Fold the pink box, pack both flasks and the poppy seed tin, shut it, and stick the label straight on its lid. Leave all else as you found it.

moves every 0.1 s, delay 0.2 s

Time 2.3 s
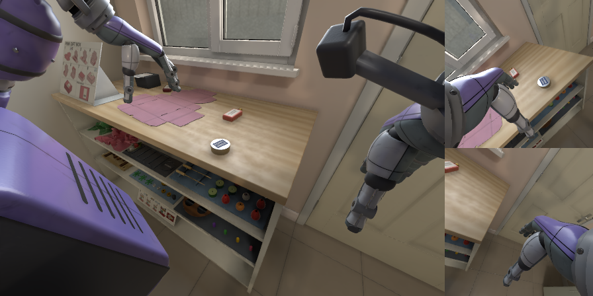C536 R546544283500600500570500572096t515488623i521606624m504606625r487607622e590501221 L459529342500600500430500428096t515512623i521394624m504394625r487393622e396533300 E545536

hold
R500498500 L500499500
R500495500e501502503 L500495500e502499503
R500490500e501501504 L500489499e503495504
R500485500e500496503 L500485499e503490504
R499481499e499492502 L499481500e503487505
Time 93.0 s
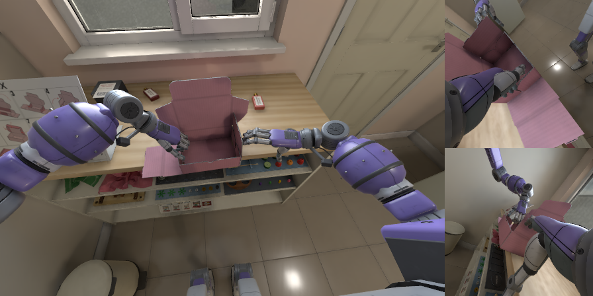C554 R532618328447585507416447511096t515464607i520630607m504630608r487631604e599583256 L450619331473596508405474484000t565405579i521422603m505419609r487423603e397566266 E494554

Lm498493504r499497504
Li503494503
Ri501500500 Lm497492504r499496505
Li503494503
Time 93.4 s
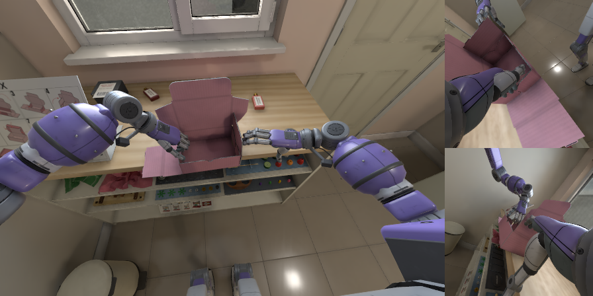C554 R532618328447585507416447511096t515464607i521630607m504630608r487631604e599583256 L450619331474596508404476484000t565405579i521421604m505418610r487423604e397566266 E494554

R500499503 Li504494503m497492504r498496505
L495517499i504495503m497492503
Lm497492503
Li505496503
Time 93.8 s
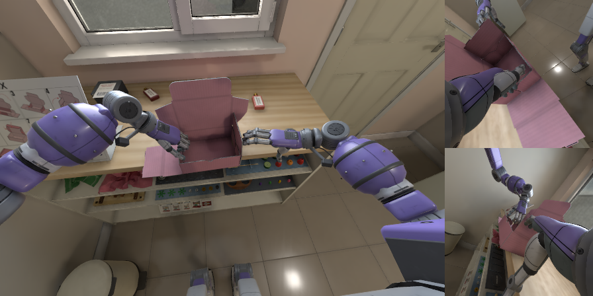C554 R532618328447585507416447511096t515464607i521629607m504630608r487631604e599583257 L450619331474596509404476484000t565405579i522419605m505417611r487422606e397566266 E494554

Lm497493503r498497504
hold
hold
Li505497503
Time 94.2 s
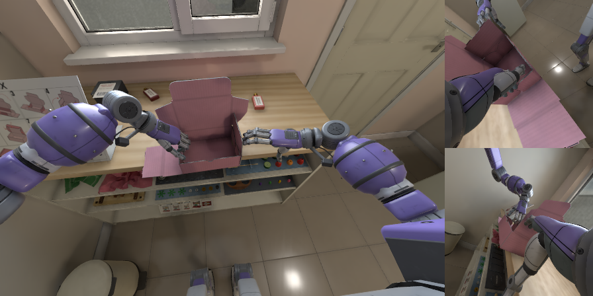C554 R532618328447585507416447511096t515464607i522629607m504630608r487631604e599583257 L450618331475596509404476484000t565405579i522419605m505415611r487421606e397566266 E494554

R499500502500499500500t500502501i500499501m500499501r500498502 Lm497495502r498499503
R493496503500498501500t500507506i500493506m500493506r500493506 Lm497496502
R486491504500496503500t500512510i500489510m500488510r500488510
R483489505500495504500i500489509m500488509r500488509 Li505495503r498500502
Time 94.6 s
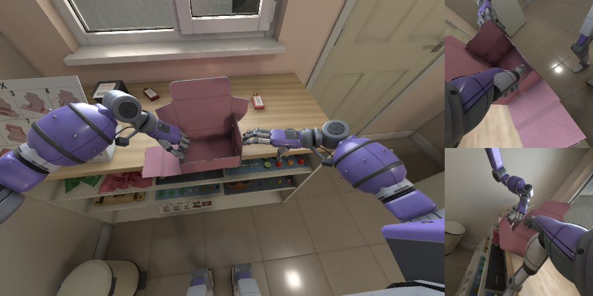C554 R531617328446584506416446509096t515466608i522627609m504628610r487628607e599583257 L450618331475596509404477484000t565405579i523421605m505414612r487420607e397566266 E494554

R482489505500494505500t500508505i500488508m500488508r500488508 Lm497497502
R481491505500495504500t500505503i500487508m500488508r500488507
R481496505500495503500t500504502i499489506m500488506r500489506 Li505494503m497497502
R482498505500495502500t500504502i499489504m500488503r500489504 Lm497497502
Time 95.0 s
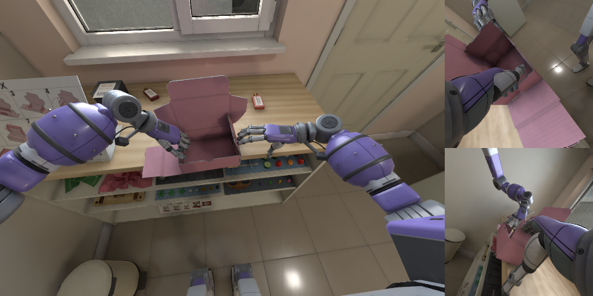C554 R524612329441580502420441503096t515478617i522610622m504613622r487613618e594585262 L450618331475596509404476484000t565405579i523421605m505415611r487422606e397565266 E494554

R481498505500496502500t500505503i499489502m500488501r500490501 Lr498499502
R481500504500496500500t500508504i500490500m500488500r500488500 Li504493503m497497502
R481503503500495497500t500509504i500491499m500488500r500488500
R482504504500495496500t500512503i500491499m500488500r500487500 Lr498499502
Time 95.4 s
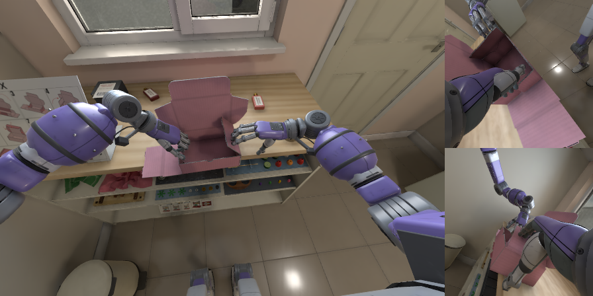C554 R517611330438579498421438497096t515484621i521594626m504596625r487598621e589586267 L450618331475596509404476484000t565405579i523421605m505416611r487422606e397565266 E494554

R482504504500496495500t500510502i500496500m500495500r500489500 Li504493503
R485506504500496492500t500509501i500495500m500495500r500495500
R490509504501496488500t500511500m500497500r500497500e498491515 Li504493503
R494511504502496485500t500511500
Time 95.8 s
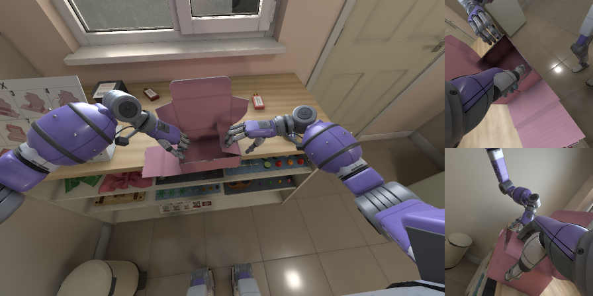C554 R510613330445583494417445491073t515497625i521585625m505585625r487584621e585586273 L450618331475596508404476484000t565405579i523420605m505417611r487422606e397565266 E494554

R496511504502496484500t500510499 Lm497495502
R497511503502497484500t500504500i500496500m499496500 Li504493503
R498511503502497484500t501516499i500489499m500492499
R499508503501498489500t502528496i500483498m500490499 Lm498494502
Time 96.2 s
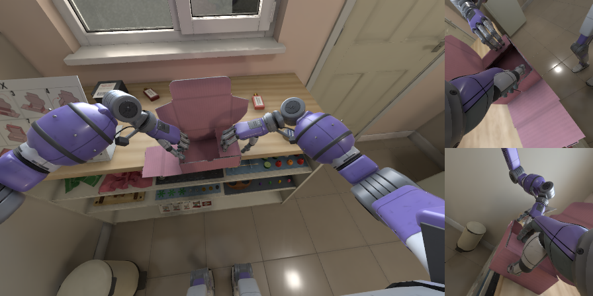C554 R509617331465594494408465484059t515509624i521582625m504584625r487583621e584582279 L450618331475596509404476484000t565405579i523419605m505417611r487422606e397565266 E494554

Rt500499500i500503500m500501501
Rt499492500i500508500m499505501 Li505495503
Rt499489500i500510500m499507501 Lm498494503r499498502
Rt500495500m500504500 Lm498494503
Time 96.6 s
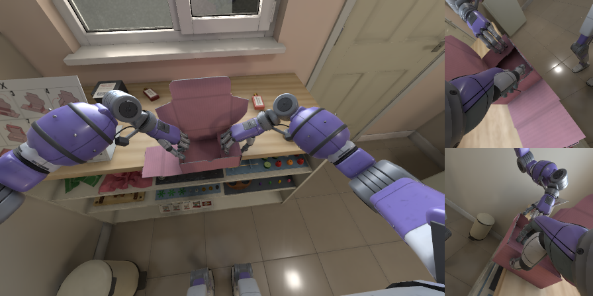C554 R509619331475597495405474482046t515518624i521577625m504579625r487583621e583580281 L450618331475596509404476483000t565405579i523418605m505417611r486422606e397565266 E494554

R499502502500499499500t500505500i500496500m500501500r500497500 Li504496503
R500506501501498495500r500495500 Li504497503
R500511501502496491500i500494500r500495500 Lm498494503
R501513501502495490500t500504500i500500501r500495500
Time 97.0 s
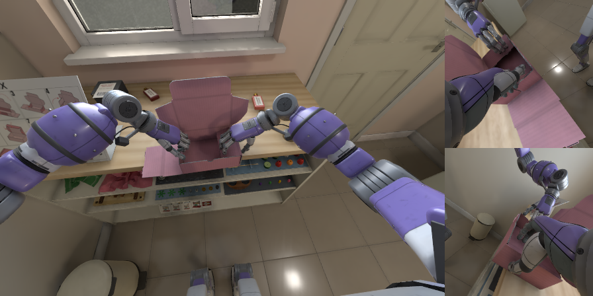C554 R509620331477597496405477481054t515515624i521582625m504585625r487581621e583580281 L450618331475596508404476483000t565405579i523418605m505416611r487422605e397565266 E494554

R502513501502496490500t500503500r500495500 Lm498493503
R502510501501498493500t500503500i501502500r500495500
R501506502t500503500r500501500
R502504502t500503500r500501500
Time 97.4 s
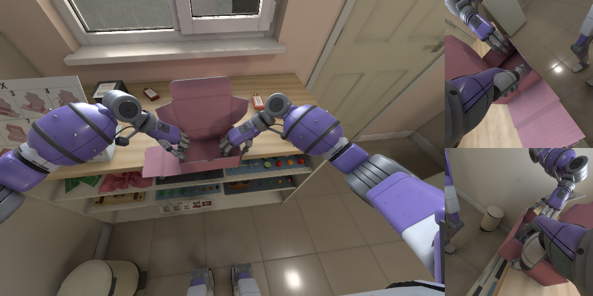C554 R511624331490599498404490475050t515519624i521582626m504584625r487575621e581579284 L450618331475596509404476483000t565405579i523420605m505416611r487421605e397565266 E494554

R502504502500500499500t500503500 Lm497494503r498499503
R502504502500500498500t500503500
R502504502t500503500 Lm497494504
R503504503500500498500t500503500
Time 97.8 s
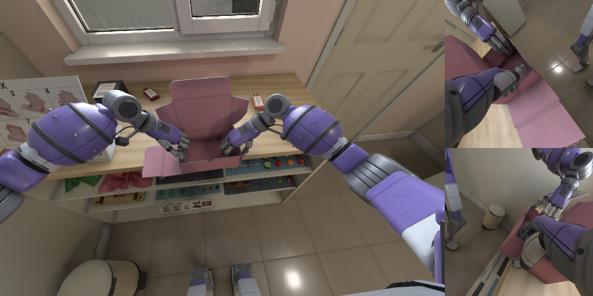C554 R511625331491600498404491475047t515522624i521583625m504584625r487576621e581579284 L450618331475596509404476483000t565405579i523420605m505416611r487421606e397565266 E494554

R503504503 Li505496503
Rt500502500
Rt500502500
Rt500502500
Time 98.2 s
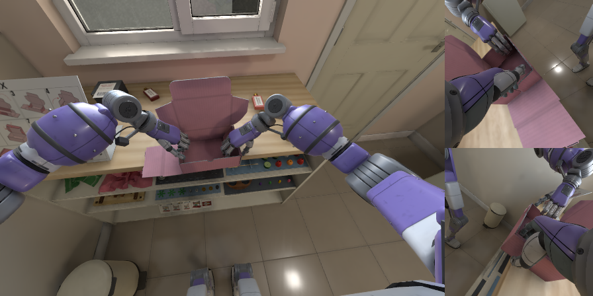C554 R513626331493600499404493475044t515525624i521583625m504584625r487576621e582579284 L450618331475596509404476484000t565405579i523420605m505416611r487422606e397565266 E494554

Rt500502500 Li504494503
R500501502t500502500 Lr499499502
Rt500502500 Li503493503
Rt500502500 Li503492503
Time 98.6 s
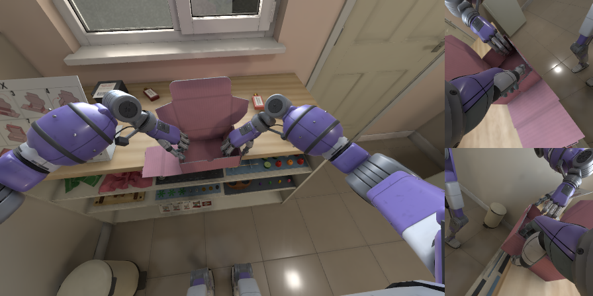C554 R513626331493600499404493475041t516528624i521583625m504584625r487577621e582579284 L450618331475596508404476484000t565405579i524422605m504416612r487421606e397565266 E494554

Rt499502500 Lm498494502
R500501502t499502500 Li503491503r499500502
Rt500502500
R501500502t500502500 Li502492503
R501500503t500502500r501500500
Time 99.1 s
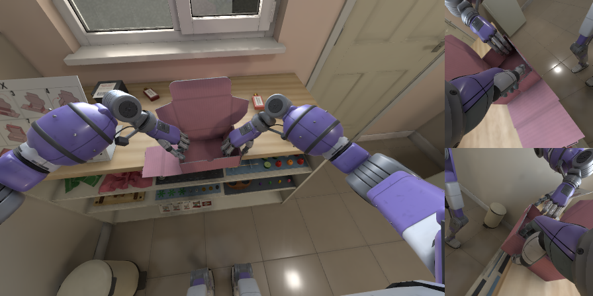C554 R513625331493600499404493475039t515530624i521583625m504584625r487577621e582579284 L450618331475596508404476484000t565405579i524420604m505416612r487421606e397565266 E494554

R501499503r501500500 Li502493504r499500501
R501499502t500501500
R502499502t500501500i500499500r499500500 Lm499495502
R502499503t500501500 Lr499501501
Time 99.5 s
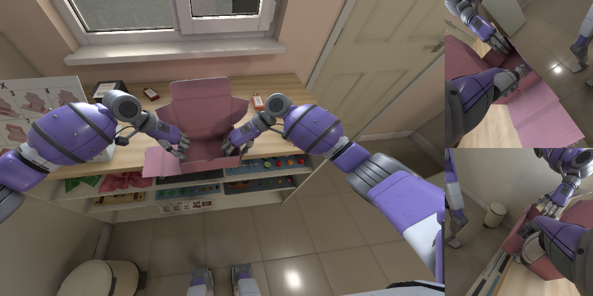C554 R513625332493600499404493475037t515532624i521584625m504584625r488579622e582578284 L450618331475596508404476484000t565405579i524419604m504415612r487421606e397565266 E494554

R502498503t500499500i500499500 Li502494505
Rt500504498i499495500m500498499r501499500
Rm500498499r501499500
Rt500503499m500498500 Lm499496502
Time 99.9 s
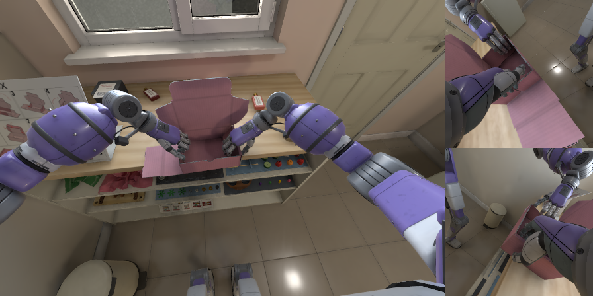C554 R514624332493600498404493475037t515533624i521585625m504584625r487580622e583578284 L450618331475596508404476484000t565405579i524419604m505415612r487421606e397565266 E494554

Li501493505
Lm499496501r500502501
hold
R501500503i500496500
